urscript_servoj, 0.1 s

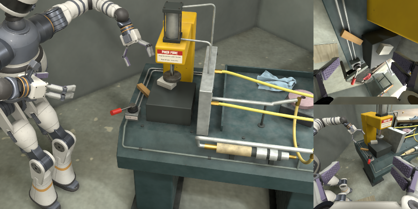R joints 150 73 64 109 -22 -58 124, 391 -158 1020, 11 90 -43, 98 -16 -10, 120. L joints 132 102 68 126 -94 -55 -54, 393 364 821, 55 -25 -79, 83 25 50, 120. Torso joints 390. Camera 1153 -873 1704, -38 69 -62, 88 47 -2
servoj([2.6094, 1.2742, 1.1097, 1.9016, -0.3877, -1.0071, 2.1631]) # right
rq_move(0) # right
servoj([2.3086, 1.7777, 1.1855, 2.2034, -1.6477, -0.9535, -0.9503]) # left
rq_move(0) # left
set_torso([0.390])

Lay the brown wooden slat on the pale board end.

servoj([2.6063, 1.2738, 1.1087, 1.9009, -0.3869, -1.0067, 2.1603]) # right
servoj([2.2148, 1.7723, 1.1510, 2.1456, -1.5995, -0.8908, -0.5936]) # left
